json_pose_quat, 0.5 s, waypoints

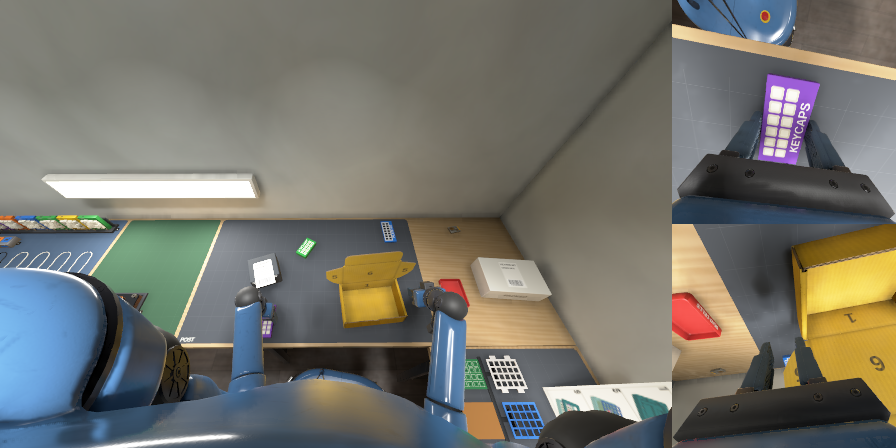R 465 -223 138, 51 14 -85, -27 96 0, 32. L 311 320 14, 0 0 -100, -15 99 0, 60. Base. Camera 105 12 925, 62 10 -78, 16 -99 0
{"right": {"position": [0.465, -0.223, 0.138], "rotation": [0.271, -0.128, 0.953, 0.039], "gripper": 0.032}, "left": {"position": [0.311, 0.320, 0.014], "rotation": [0.001, -0.077, 0.997, -0.001], "gripper": 0.060}, "base": [0.000, 0.000, 0.000]}

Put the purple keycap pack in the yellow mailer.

{"right": {"rotation": [0.272, -0.127, 0.953, 0.035]}, "left": {"position": [0.311, 0.321, 0.014], "gripper": 0.052}, "base": [0.000, 0.000, -0.001]}
